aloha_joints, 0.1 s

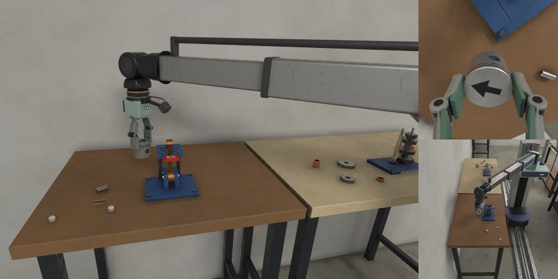R joints 41 91 244 249 0 -90 -5, 772 -623 121, 0 0 -100, 58 81 0, 53. Torso joints 699. Camera 741 123 399, -22 -91 -35, -97 23 3
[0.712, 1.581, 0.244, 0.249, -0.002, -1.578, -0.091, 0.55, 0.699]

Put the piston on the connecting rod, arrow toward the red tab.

[0.699, 1.616, 0.242, 0.248, -0.002, -1.614, 0.271, 0.45, 0.699]
